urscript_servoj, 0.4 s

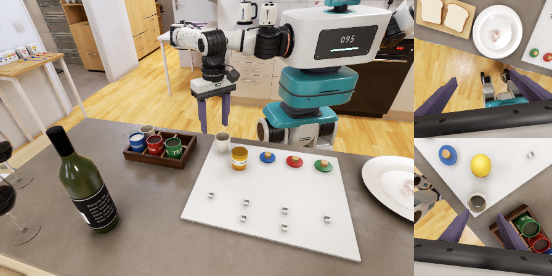R joints 77 110 -66 126 -80 97 -3, 255 -471 1029, 0 -1 -100, 35 -94 1, 68. L joints 142 26 -113 86 -45 97 -127, 421 131 1235, 0 0 -100, 0 -100 0, 128. Torso joints 395. Base. Camera 866 -566 1445, -79 9 -60, 14 99 -5
servoj([1.3468, 1.9182, -1.1501, 2.1925, -1.3924, 1.6978, -0.0518]) # right
rq_move(120) # right
servoj([2.4812, 0.4506, -1.9732, 1.4981, -0.7830, 1.6991, -2.2127]) # left
rq_move(0) # left
set_torso([0.395])
set_base([0.000, 0.000, 0.0000])

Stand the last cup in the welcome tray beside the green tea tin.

servoj([1.3359, 1.8661, -1.1540, 2.2324, -1.3989, 1.6755, 0.0371]) # right
set_base([0.000, 0.000, 0.0003])
